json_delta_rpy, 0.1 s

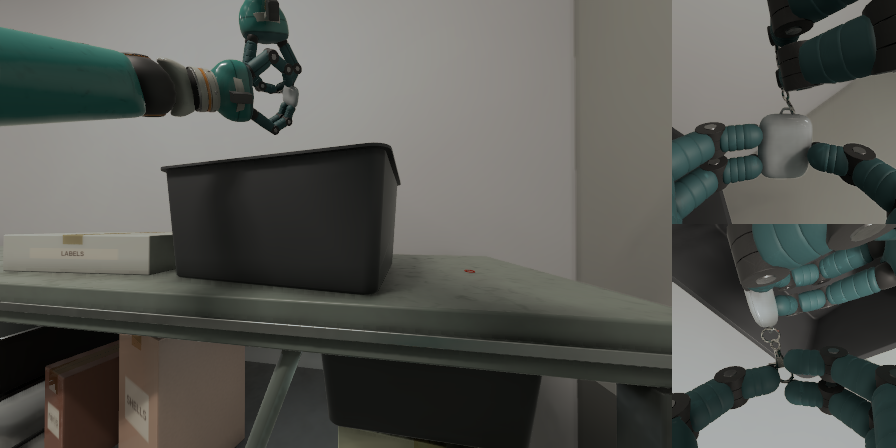R 619 -276 382, 33 -36 -87, 26 92 -29, 2, tips 0 -11 130, 12 8 131, -12 8 131. L 567 -285 357, 0 -95 30, -57 25 78, 29, tips 0 24 130, 12 -22 131, -12 -22 131. Camera 170 -59 100, 76 -65 1, -65 -76 0

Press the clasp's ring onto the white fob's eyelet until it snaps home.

{"right": {"position": {"x": 0.7, "y": 0.1, "z": 0.4}, "grip": 0.00}, "left": {"grip": 0.11}}
